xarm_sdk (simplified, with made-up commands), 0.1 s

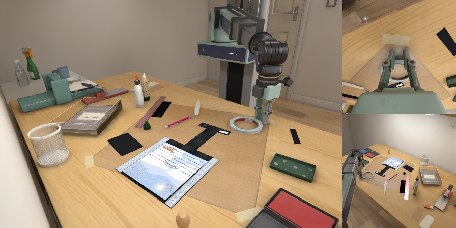R 483 502 16, 0 0 -100, 28 96 -1, 20. Camera 1151 822 382, -56 -70 -44, -76 64 -5
arm.set_servo_cartesian([482.8, 501.5, 15.7, -179.7, 0.0, 163.6])
arm.set_gripper_position(178)

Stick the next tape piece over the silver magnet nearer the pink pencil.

arm.set_servo_cartesian([481.0, 500.2, 15.7, -179.7, 0.0, 169.1])
